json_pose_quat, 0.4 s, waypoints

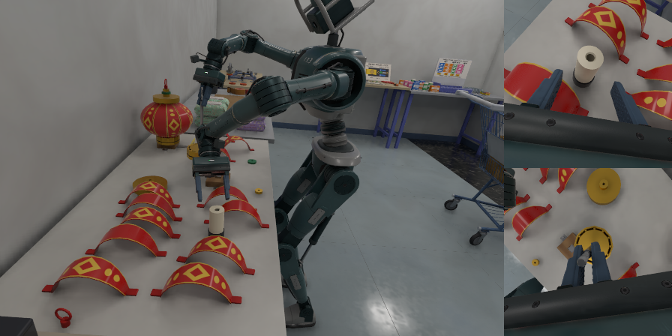R 497 71 1067, 22 35 -91, 85 -53 1, 11. L 408 423 871, -19 72 -67, 96 27 1, 70. Base. Camera 331 1190 1319, -3 -91 -41, -100 0 8
{"right": {"position": [0.497, 0.071, 1.067], "rotation": [0.100, -0.854, -0.476, -0.185], "gripper": 0.011}, "left": {"position": [0.408, 0.423, 0.871], "rotation": [0.321, -0.552, -0.728, -0.249], "gripper": 0.070}, "base": [0.000, 0.000, 0.000]}

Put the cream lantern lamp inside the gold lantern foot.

{"right": {"position": [0.452, 0.099, 1.042], "gripper": 0.001}, "left": {"position": [0.398, 0.456, 0.843], "rotation": [0.321, -0.554, -0.728, -0.246]}}
